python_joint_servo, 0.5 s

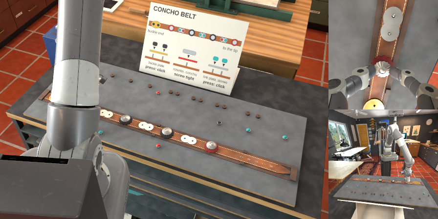R joints 5 40 25 115 -40 37 -139, 526 134 48, 0 0 -100, -99 17 0, 24, tips 0 -26 175, 30 119 162, 0 21 177, -30 120 161. Torso joints 828. Base. Camera -344 -231 958, 69 5 -73, 7 -100 1
arm.servo_j([0.086, 0.689, 0.433, 2.005, -0.691, 0.645, -2.422])
arm.gripper.move(0.024)
arm.move_thumb(0.000, -0.026, 0.175)
arm.move_index(0.030, 0.119, 0.162)
arm.move_middle(0.000, 0.021, 0.177)
arm.move_ring(-0.030, 0.120, 0.161)
torso.move(0.828)
base.move(0.000, 0.000, 0.000)

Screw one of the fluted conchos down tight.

arm.servo_j([-0.076, 0.657, 0.243, 2.003, -0.454, 0.596, -1.672])
arm.gripper.move(0.006)
arm.move_thumb(0.000, -0.022, 0.174)
arm.move_index(0.030, 0.111, 0.168)
arm.move_middle(0.000, 0.016, 0.176)
arm.move_ring(-0.030, 0.105, 0.171)
